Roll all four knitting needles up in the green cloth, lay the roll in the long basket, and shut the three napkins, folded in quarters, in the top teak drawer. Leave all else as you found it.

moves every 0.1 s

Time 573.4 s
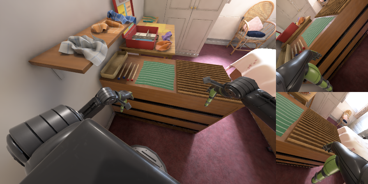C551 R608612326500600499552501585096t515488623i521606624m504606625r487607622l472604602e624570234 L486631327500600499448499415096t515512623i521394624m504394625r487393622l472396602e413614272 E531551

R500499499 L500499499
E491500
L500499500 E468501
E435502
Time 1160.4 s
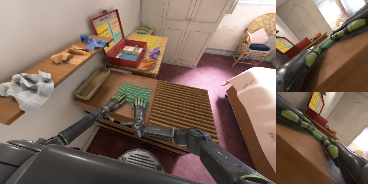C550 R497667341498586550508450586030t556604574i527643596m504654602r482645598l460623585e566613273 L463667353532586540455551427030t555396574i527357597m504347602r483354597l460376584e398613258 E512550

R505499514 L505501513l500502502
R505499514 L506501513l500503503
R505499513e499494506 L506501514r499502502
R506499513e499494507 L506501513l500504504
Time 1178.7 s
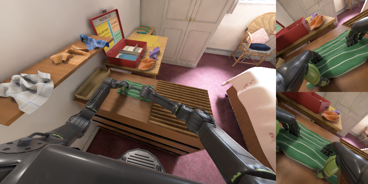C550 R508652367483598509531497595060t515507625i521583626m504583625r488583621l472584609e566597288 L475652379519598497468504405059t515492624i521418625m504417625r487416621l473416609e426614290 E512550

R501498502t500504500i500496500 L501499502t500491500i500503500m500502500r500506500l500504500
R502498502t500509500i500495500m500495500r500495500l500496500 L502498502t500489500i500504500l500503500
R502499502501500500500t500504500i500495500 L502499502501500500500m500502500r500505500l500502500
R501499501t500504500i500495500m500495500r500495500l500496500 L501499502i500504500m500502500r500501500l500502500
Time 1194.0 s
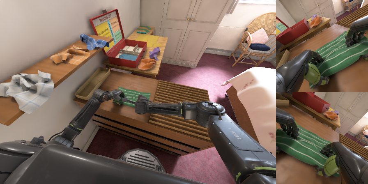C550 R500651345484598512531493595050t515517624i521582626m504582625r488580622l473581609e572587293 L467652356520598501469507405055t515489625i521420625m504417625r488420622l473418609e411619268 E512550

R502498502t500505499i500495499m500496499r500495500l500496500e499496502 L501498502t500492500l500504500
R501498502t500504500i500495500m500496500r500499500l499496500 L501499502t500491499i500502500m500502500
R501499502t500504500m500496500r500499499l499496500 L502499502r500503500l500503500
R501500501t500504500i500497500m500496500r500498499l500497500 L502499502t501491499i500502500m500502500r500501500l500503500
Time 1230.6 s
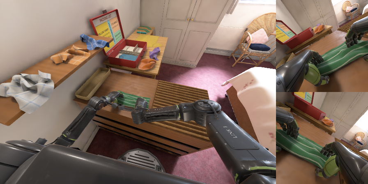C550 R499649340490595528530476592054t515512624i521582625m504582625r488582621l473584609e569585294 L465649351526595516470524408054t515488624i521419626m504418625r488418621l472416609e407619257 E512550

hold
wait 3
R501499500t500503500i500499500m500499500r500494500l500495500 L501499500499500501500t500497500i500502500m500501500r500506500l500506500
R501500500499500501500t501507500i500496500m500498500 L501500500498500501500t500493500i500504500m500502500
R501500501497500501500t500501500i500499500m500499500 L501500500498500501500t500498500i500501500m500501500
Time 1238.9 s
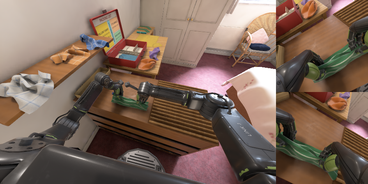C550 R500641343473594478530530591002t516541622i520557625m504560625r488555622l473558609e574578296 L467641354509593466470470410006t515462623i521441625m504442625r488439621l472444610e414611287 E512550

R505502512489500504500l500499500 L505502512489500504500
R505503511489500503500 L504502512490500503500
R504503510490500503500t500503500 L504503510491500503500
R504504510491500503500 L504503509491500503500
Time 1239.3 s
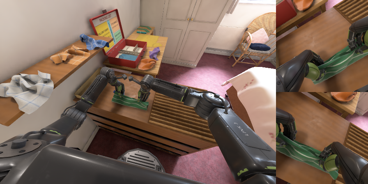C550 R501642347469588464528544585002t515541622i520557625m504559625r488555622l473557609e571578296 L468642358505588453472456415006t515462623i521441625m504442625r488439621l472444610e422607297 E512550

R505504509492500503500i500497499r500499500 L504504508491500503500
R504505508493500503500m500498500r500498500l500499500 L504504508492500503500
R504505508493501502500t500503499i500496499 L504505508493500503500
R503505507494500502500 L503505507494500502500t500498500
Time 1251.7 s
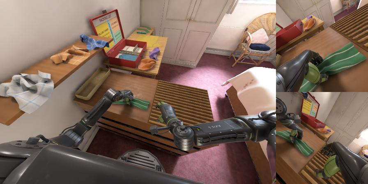C550 R529624313483592535505466594060t515509624i521584625m504584625r487585622l472587609e611573275 L484651353519598497468503405038t516478624i521426625m504424625r488422622l473428609e419620275 E512550

Ll500502500
Li500503500r500501500
L499503498r500501500
Lr500501500
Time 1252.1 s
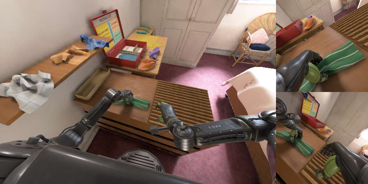C550 R529624313483592535505466594060t515509624i521584625m504584625r487585622l472587609e611573275 L484651353519598496468502405033t516476623i521429625m504427625r488424622l473430609e419620275 E512550

Lt499496500i500502500m500503500r500501500
Lr500501500l500501500
Li500503500r500501500
Lt499496499m500503500r500501500l500501500
Lt499495499r500501500l500501500
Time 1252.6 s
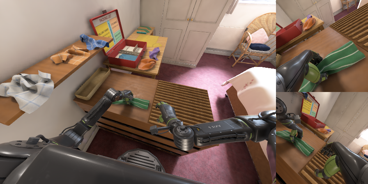C550 R529624313483592535505466594060t515509624i521584625m504584625r487585622l472587609e611573275 L484651353519598496468502405031t517475624i521430625m504428625r488425622l473431609e419620275 E512550

Lr500502500
Ll500501500
Li499503499m500503499
Lr500501500
Lr500502500
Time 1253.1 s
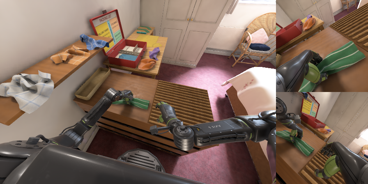C550 R529624313483592535505466594060t515509624i521584625m504584625r487585622l472587609e611573275 L484651353519598496468502405031t517475624i521430625m504428625r488427622l473432609e419620276 E512550

Lm500503500
Li500502500
L499502499r500502500
L500502499
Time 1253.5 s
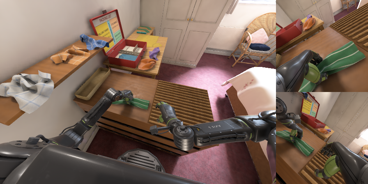C550 R529624313483592535505466594060t515509624i521584625m504584625r487585622l472587609e611573275 L484651353519598496468502405030t517475624i521431625m504429625r488429622l473432609e419620276 E512550

L500501499
L500500499i500502500r500502499l500501500
L500500500
L500499500t499494499i500503499m500503499
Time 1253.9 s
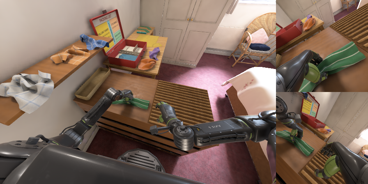C550 R529624313483592535505466594060t515509624i521584625m504584625r487585622l472587609e611573275 L485650353518598496468502405027t516473623i521432625m504430625r488431621l473433609e419620276 E512550

L500499499t499493499i500503499m500503499l500501500
L500499499t500493499i500503500
L499498499t500493499i500503500m500503500
L499498500t500496500l500502500
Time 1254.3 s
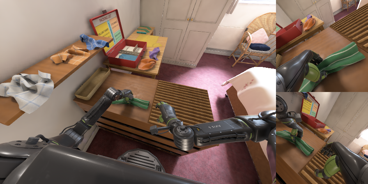C550 R529624313483592535505466594060t515509624i521584625m504584625r487585622l472587609e611573274 L484650353518598496468502405018t516467623i521435625m504432625r488431621l473434609e419620276 E512550

L500497500t499498500m500503500
L500496499m500503500l500503500
L500495499t499498500i500502500
L500495500t500496499i500503500m500502500
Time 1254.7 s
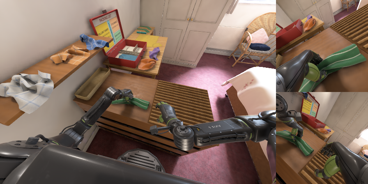C550 R529624313483592535505466594060t515509624i521584625m504584625r487585622l472587609e611573274 L484648353518598496468502405015t515466623i521437625m504435625r488431621l473437609e419620276 E512550

L500494500t500495499i500504500m500503500l500502500
L500493499t501495498i500504499m500503499
L499492499t501495499i500504499m500503499l499502500
L499492499t500495499i500504499l499502500
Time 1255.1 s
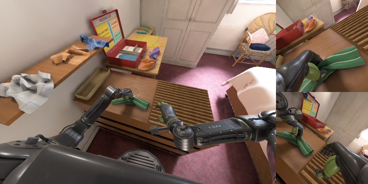C550 R529624313483592535505466594060t515509624i521584625m504584625r487585622l472587609e611573274 L484646353518598496468502405007t516461622i521441624m504439624r488431621l472439609e419619277 E512550

L499492500
L499492500t500497499i500502500m500502500l500502500
L500494499t500497499i500502500
L500495499t500497499m500502500
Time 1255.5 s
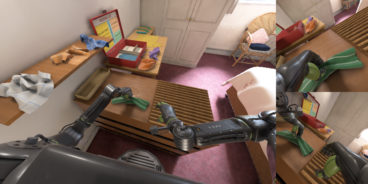C550 R529624313483592535505466594060t515509624i521584625m504584625r487585622l472587609e611573274 L484644353518598496468502405002t516459621i521442624m504441624r488431621l472441609e419619278 E512550

Lt500497499i500503499l500501500
Lt500496499i500503499m500502500l500501500
Li500503499l500501500
Lt501496499i500504499l500501500
Lt501495499m500502500l500501500
Ll500501500
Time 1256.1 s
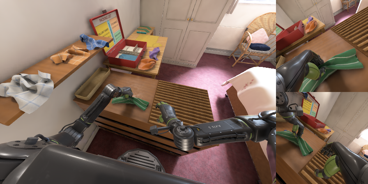C550 R529624313483592535505466594060t515509624i521584625m504584625r487585622l472587609e611573274 L484643353518598496468502405000t516457622i521443624m504443625r488431621l472443609e419619278 E512550

Lt500494498i500505498m500502499l500501500
Li500506498m500502499l500502500
Lt500493497r500501500
L500497500i499507498m500502499
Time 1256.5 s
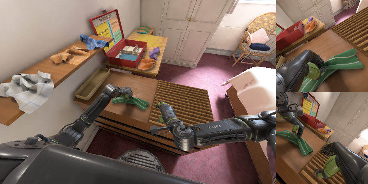C550 R529624313483592535505466594060t515509624i521584625m504584625r487585622l472587609e611573274 L484643353518598496468502405000t516457622i521443625m504443624r488432621l472445609e419619278 E512550

L500495500
L499494500t501492497r500501500
L499494499
L499493499m500503499
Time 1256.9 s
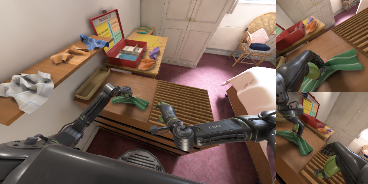C550 R529624313483592535505466594060t515509624i521584625m504584625r487585622l472587609e611573274 L484641353518598496468502405000t516457622i521443625m504444624r488432621l473445609e419618279 E512550

L500492500t501491497i500507497r500501500
L500492501
L499492500i500508497
L499493499l500501500
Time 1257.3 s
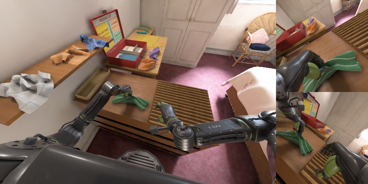C550 R529624313483592535505466594060t515509624i521584625m504584625r487585622l472587609e611573274 L483638354518598496468502405000t516457622i521443625m504444624r488433621l473445609e418618280 E512550

L499493500r500501500
L499493500
L500494500
L500495500
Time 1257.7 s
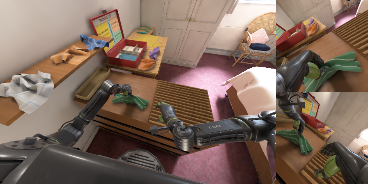C550 R529624313483592535505466594060t515509624i521584625m504584625r487585622l472587609e611573274 L483636354518598496468502405000t516457622i521443625m504444624r488434621l473446609e418617281 E512550

L500496499
Lr500501500
hold
hold
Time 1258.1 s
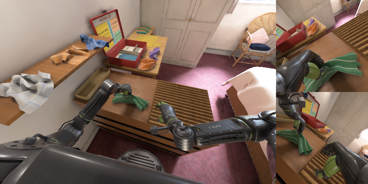C550 R529624313483592535505466594060t515509624i521584625m504584625r487585622l472587609e611573274 L483636354518598496468502405000t516457622i521443625m504444624r488435621l473446609e418617281 E512550

hold
hold
hold
hold
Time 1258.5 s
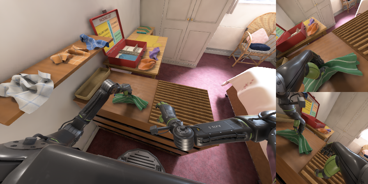C550 R529624313483592535505466594060t515509624i521584625m504584625r487585622l472587609e611573274 L483636354518598496468502405000t516457622i521443625m504444624r488435621l473446609e418617281 E512550

L499497500
L498496501500499500500
L498495501500498500500
L498494501500498500500
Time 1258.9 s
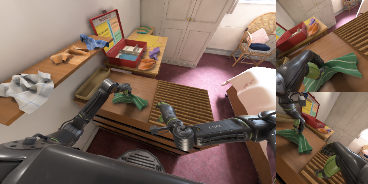C550 R529624313483592535505466594060t515509624i521584625m504584625r487585622l472587609e611573274 L483634355518598496470502405000t516457622i521443625m504444624r488435621l473446609e418617282 E512550

L498494501500498500500
L497494501499497500500
L497494501499497500500
L498493501500498500500
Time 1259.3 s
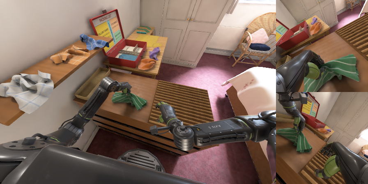C550 R529624313483592535505466594060t515509624i521584625m504584625r487585622l472587609e611573274 L482632355519598496474501404000t516457622i521443625m504444624r488435621l473446609e419616283 E512550

L498493501500498500500
L497494501500497500500
L497494501
L498495501500499500500
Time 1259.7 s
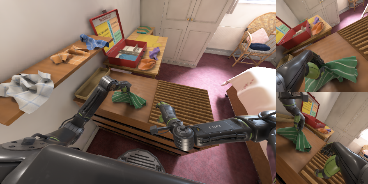C550 R529624313483592535505466594060t515509624i521584625m504584625r487585622l472587609e611573274 L480630356519598496477501403000t516457622i521443625m504444624r488435621l473446609e419616284 E512550

L499496501500498500500
L499497500
hold
hold
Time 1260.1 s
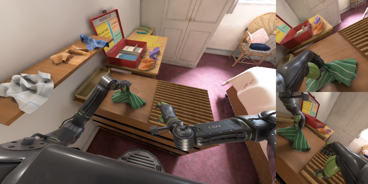C550 R529624313483592535505466594060t515509624i521584625m504584625r487585622l472587609e611573274 L480629357519598496479501402000t516457622i521443625m504444624r488435621l473446609e419616284 E512550

L500498499
hold
hold
hold
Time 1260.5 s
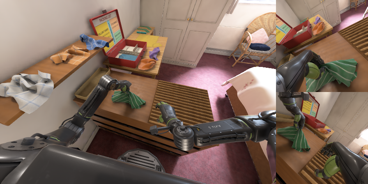C550 R529624313483592535505466594060t515509624i521584625m504584625r487585622l472587609e611573274 L480629357519598496478501402000t516457622i521443625m504444624r488435621l473446609e419616284 E512550

hold
hold
L502500503499500501500
L504500506498501501500
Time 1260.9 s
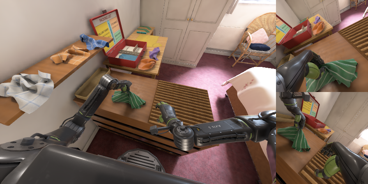C550 R529624313483592535505466594060t515509624i521584625m504584625r487585622l472587609e611573274 L480629357518598496478500402000t516457622i521443625m504444624r488435621l473446609e420615285 E512550

L505500508497502500500
L506501509496502500500
L506502511497502501500
L506502511497502501500
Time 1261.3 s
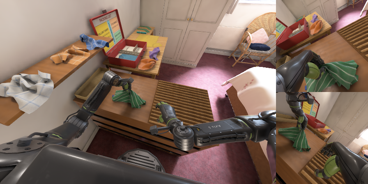C550 R529624313483592535505466594060t515509624i521584625m504584625r487585622l472587609e611573274 L483631362517598490475494403000t516457622i521443625m504444624r488435621l473446609e423614290 E512550

L506502511497502501500
L506503511496501501500
L506504510496502501500
L506504509496502501500
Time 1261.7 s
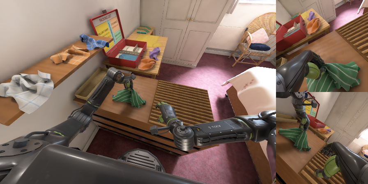C550 R529624313483592535505466594060t515509624i521584625m504584625r487585622l472587609e611573274 L486633367515597483472487405000t516457622i521443625m504444624r488435621l473446609e428611295 E512550

L505505510497502501500
L505507510496502501500
L506508509496502502500
L505508509496502502500
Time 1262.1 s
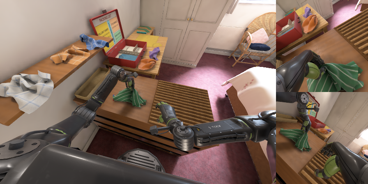C550 R529624313483592535505466594060t515509624i521584625m504584625r487585622l472587609e611573274 L488636371512596476470481407000t516457622i521443625m504445624r488435621l473446609e432608300 E512550

L504509509496501501500
R500499499 L504510508496500501500
L504510507496500502500
L504511507496500502500
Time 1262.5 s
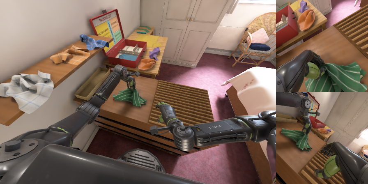C550 R529624313483592535505466594060t515509624i521584625m504584625r487585622l472587609e611573274 L490641374510595469470473408000t516457622i521443625m504445624r488435621l473446609e437605304 E512550

L504511507496500501500
L503511506495500501500
L502510505496500501500
L502507504497500501500
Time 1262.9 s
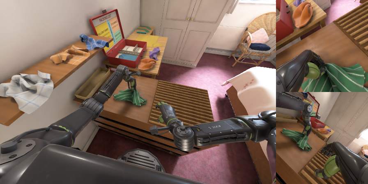C550 R529624313483592535505466594060t515509624i521584625m504584625r487585622l472587609e611573274 L491646377508592463470467411000t516457622i521443625m504445624r488435621l473446609e442602307 E512550

R500499499 L501504501
L500500500
hold
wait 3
L499499500
